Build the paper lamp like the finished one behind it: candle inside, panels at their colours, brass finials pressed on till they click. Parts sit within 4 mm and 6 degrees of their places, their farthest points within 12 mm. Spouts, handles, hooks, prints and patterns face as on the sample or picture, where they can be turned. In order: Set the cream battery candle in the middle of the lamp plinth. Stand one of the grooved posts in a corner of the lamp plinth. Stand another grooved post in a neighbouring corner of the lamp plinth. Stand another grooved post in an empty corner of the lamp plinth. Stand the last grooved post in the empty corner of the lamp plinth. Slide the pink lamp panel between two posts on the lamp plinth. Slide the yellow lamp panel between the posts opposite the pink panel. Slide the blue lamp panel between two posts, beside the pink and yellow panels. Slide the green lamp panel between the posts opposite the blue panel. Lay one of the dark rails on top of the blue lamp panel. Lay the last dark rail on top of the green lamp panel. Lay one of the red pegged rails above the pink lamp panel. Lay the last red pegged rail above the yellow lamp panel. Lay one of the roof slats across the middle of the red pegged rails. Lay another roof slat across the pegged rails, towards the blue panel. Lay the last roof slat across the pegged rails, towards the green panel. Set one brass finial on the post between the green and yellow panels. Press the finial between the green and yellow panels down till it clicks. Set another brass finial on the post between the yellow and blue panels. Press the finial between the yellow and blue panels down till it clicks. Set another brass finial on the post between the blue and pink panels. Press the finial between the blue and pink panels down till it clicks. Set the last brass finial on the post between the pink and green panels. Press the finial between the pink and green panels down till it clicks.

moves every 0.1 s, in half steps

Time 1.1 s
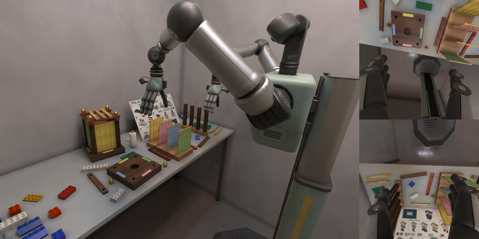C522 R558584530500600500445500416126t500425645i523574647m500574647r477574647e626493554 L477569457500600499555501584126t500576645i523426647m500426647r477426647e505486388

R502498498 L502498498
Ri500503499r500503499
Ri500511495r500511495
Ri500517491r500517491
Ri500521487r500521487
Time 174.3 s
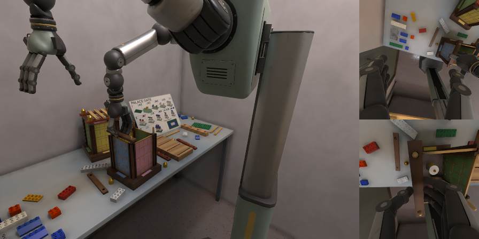C522 R438593439504600503557495582019t500479645i523517646m500516646r477516647e481486484 L407532391500600500546500589126t500576645i523426647m500426647r477426647e444442328

R504522500
R504512502
R502502502
hold
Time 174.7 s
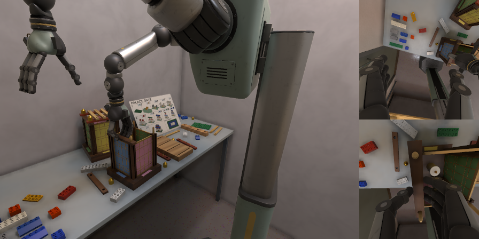C522 R438596439504600503557495582019t500479645i523517646m500516646r477516647e481488483 L407532391500600500546500589126t500576645i523426647m500426647r477426647e444442328

hold
Rt500504499m500496499r500497499
Rt500501500i500499500m500499500r500499500
Rt500499500i500501500m500501500r500501500
hold
Rt500499500i500501500m500501500r500501500
Rt500499500i500502500m500501500r500501500
Rt500497500i500503500m500503500r500503500
Rt500495500i500504500m500504500r500504500
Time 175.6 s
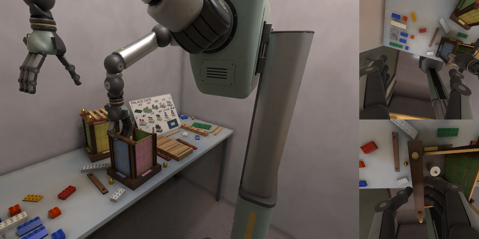C522 R438596439504600503557495582024t500477645i523520646m500518647r477518647e481488483 L407532391500600500546500589126t500576645i523426647m500426647r477426647e444442328

Rt500497500m500505500r500505500
Rt500499500r500505500
R504496500i500502500 L504500502500498500500t500498500i500502500m500502500r500502500
R504484500r500501499 L504512508500492500500t500495500i500505500m500505500r500505500
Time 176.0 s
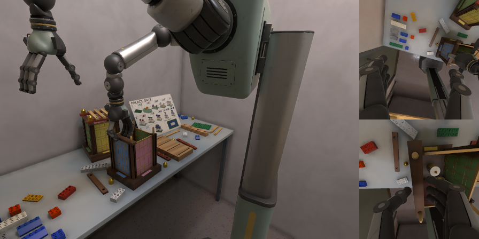C522 R438596439504600503557495582031t500474645i523523646m500523647r477523647e481488483 L407533391500600500546500589126t500575645i523427647m500427647r477427647e444442328

R502468502 L502526514500484500500t500492500i500508500m500508500r500508500
R504452508 L502542520500476500500t500490500i500510500m500510500r500510500
R510444516 L502554524500468500500t500490500i500510500m500510500r500510500
R514438528 L504556526500464500500t500492500i500510500m500510500r500510500
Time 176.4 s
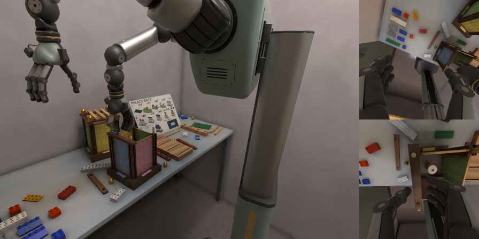C522 R438587441503600503557496582031t500474645i523524646m500523647r477523646e482482486 L407541395500600500530500595108t500565645i523438647m500438647r477438647e440446331

R520434542 L504554524500464502500t500493500i500511500m500511500r500511500
R526430558498500502500 L504552522500464502500t500494500i500511500m500511500r500511500e472544518
R532432568 L504550520500464500500t500493500i500511500m500511500r500511500
R535436576e542450566 L502548518500464500500t500493500i500511500m500511500r500511500
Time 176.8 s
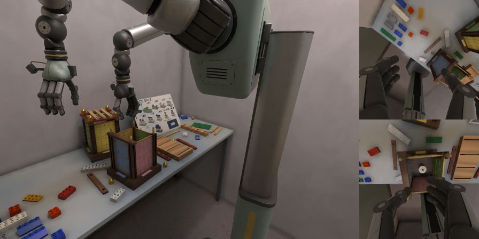C522 R443573452502600502557497582031t500474645i523524646m500523647r477523646e488472500 L407553400500600500503500600088t500557646i523451647m500451647r477451647e435454336

R537438580500498500500 L502546518500464500500t500492499i500511500m500511500r500511500
R539442582 L502546518500464500500t500491499i500511500m500511500r500511500
R539448582500500500500e558454560 L502544518502466502500t500490500i500512500m500512500r500512500
R539450586e564446554 L502542516502464502500t500490500i500512500m500512500r500512500
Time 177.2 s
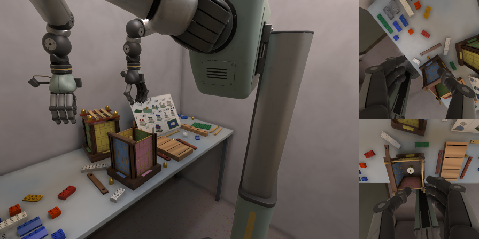C522 R451560469502600502556497583031t500474645i523524646m500523647r477523646e501461514 L407564403500600500476500597066t500548645i523464647m500464647r477464647e431461340

R541452586500500500500e568454552 L504542516500464500500t500490500i500511500m500511500r500511500
R541454586e570468554 L504542516500464500500t500490500i500505500m500505500r500505500
R541454590500500500500e572478551 L502542516500464500500t500489500i500504500m500504500r500504500
R541456590500500500500e572480545 L502540516500464500500t500489500
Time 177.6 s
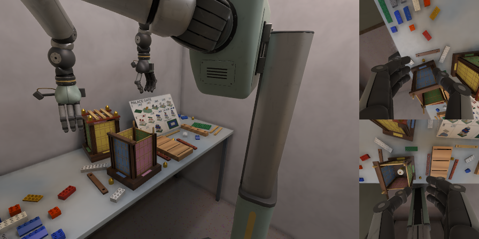C522 R459550488501600501557498582031t500474645i523524646m500523647r477523646e517453526 L407573407500600500450500587045t500537645i523474647m500474647r477474647e429467344

R541454588 L502542516500464502500t500498500
R541456586500500500500 L502540516500466502500t500492498i500505499m500505499r500505499
R541458586e572472521 L502540512500464500500t500498500i500501500m500501500r500501500
R541458588e570468516 L502540514502464500500t500495500
